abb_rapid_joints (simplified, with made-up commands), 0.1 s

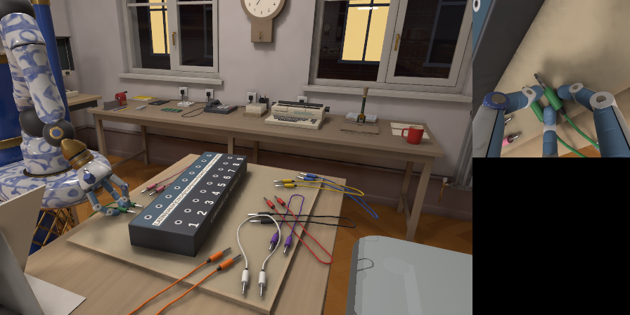R joints 35 17 16 144 108 19 31, 445 -43 30, 52 21 -83, -76 -32 -56, 24, tips 0 -21 147, 17 8 146, -18 8 146. Torso joints 507. Base. Camera 1095 -556 478, -45 82 -36, 87 49 1
MoveAbsJ [35.3,16.8,15.6,144.2,108.4,19.3,31.1], v10, fine, tool0;
g_MoveTo 23.7;
Set_thumb [0.0,-20.8,146.5];
Set_index [17.4,8.0,145.7];
Set_middle [-17.8,8.0,145.6];
Set_torso [506.9];
Set_base [0.0,0.0,0.0];

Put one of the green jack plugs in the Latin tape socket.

MoveAbsJ [35.2,17.1,15.6,144.1,108.7,19.3,30.8], v20, fine, tool0;
g_MoveTo 23.3;
Set_thumb [0.0,-20.5,146.2];
Set_index [15.5,9.1,146.7];
Set_middle [-14.8,9.0,146.6];
